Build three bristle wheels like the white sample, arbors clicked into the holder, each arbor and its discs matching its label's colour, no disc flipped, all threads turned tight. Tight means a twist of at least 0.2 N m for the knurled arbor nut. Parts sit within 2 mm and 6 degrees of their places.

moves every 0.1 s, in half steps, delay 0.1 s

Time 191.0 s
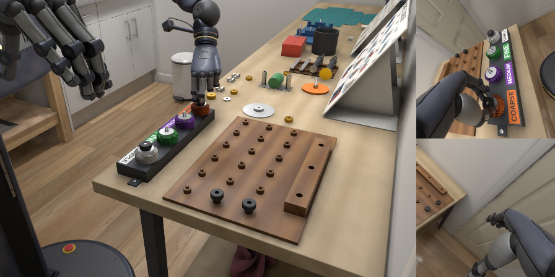C531 R458535344500600500596500471096t515488623i521606624m504606625r487607622l472604602e382523301 L496599470500600500513500599017t516470624i524438625m506437625r490457556l478458551e457526555

L502498499500606500500m500511496
L503498497499608502500e566498425
L503498497501608502500
L503498497502608501500t498481494i498509497m499510496
L501498496502610501500e549494420
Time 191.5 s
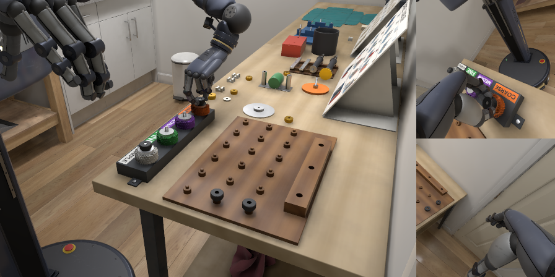C531 R458535344500600500596500471096t515488623i521606624m504606625r487607622l472604602e382523301 L496599470500600500589500546017t516470624i524438625m507437626r490457556l478458551e473527539

L501498496502610501500t498483494i498509497m500510496
L501498496502610501500m500509496
L499498496502608501500t498484495i499508497e525488440
L499498496502604501500
L499496496502570501500t498482494i498509497
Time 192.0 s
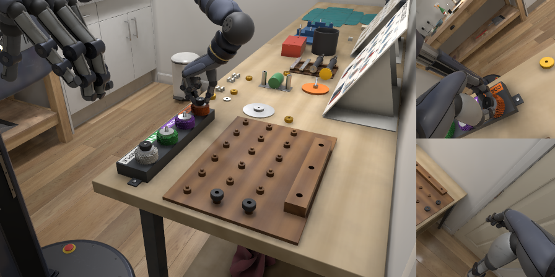C531 R458535344500600500596500471096t515488623i521606624m504606625r487607622l472604602e382523301 L496599470500600499587499451017t516470624i524438625m506437625r490457556l478458551e482526521

L499496496502528501500t498480493m500510496
Lt498479493i498510497m500511496
hold
Lt499483494i498508497m500509496
L497498497502496499500t500494498i499503499m500504498
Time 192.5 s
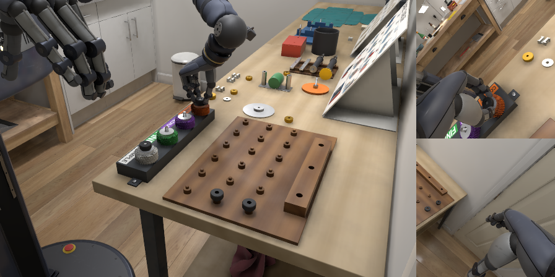C531 R458535344500600500596500471096t515488623i521606624m504606625r487607622l472604602e382523301 L497599470500600500575500434017t515469624i524438625m506436626r490457556l478458551e484525517

L497498497501486498500t500501500i500499500m499500500
L499498498500450500500t500502500i500498500m500498500e496506513
L499500498500414500500t500503500i500497500m500497500
L498500499500394500500t500503500i500497500m500497500e480508549
L500500500500390500500t500502500m500498500
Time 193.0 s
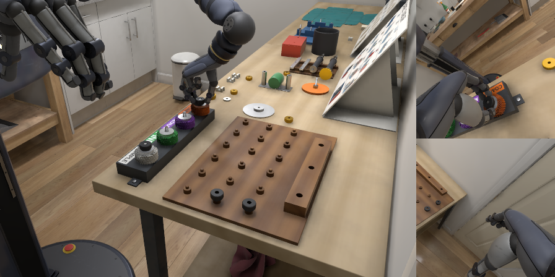C531 R458535344500600500596500471096t515488623i521606624m504606625r487607622l472604602e382523301 L496599470500600500596500472024t515473624i524434625m506433626r490457556l478458551e482526521

L500498500500390500500r500501502l500501501
L498500501500392500500i499499500r500501504l501502503e456504575
L498500501500392500500r500501503
L499498502498392499500r500501506l501501505e441498577
L499500502498392499500l500501504
